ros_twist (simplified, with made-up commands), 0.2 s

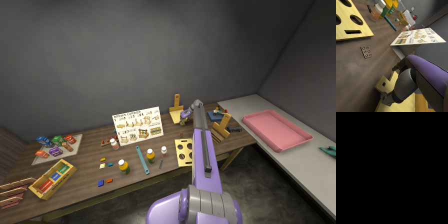R 715 -246 78, 18 -1 -98, -1 100 -1, 42, tips 15 6 122, 15 89 122, 6 36 87, -8 31 79, -18 32 71. Base. Camera 36 144 897, 70 -23 -67, -31 -95 0

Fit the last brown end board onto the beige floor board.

twist: {linear: {x: -0.026, y: -0.040, z: 0.010}, angular: {x: -0.16, y: 0.33, z: -0.60}}
gripper: {position: 0.047}
thumb: {thumb_x: 0.000, thumb_y: 0.000, thumb_z: 0.000}
index: {index_x: 0.000, index_y: 0.000, index_z: 0.000}
middle: {middle_x: 0.000, middle_y: 0.000, middle_z: 0.000}
ring: {ring_x: 0.000, ring_y: 0.000, ring_z: 0.000}
little: {little_x: 0.000, little_y: 0.000, little_z: 0.000}
cmd_vel: {linear: {x: 0.000, y: 0.000}, angular: {z: 0.00}}
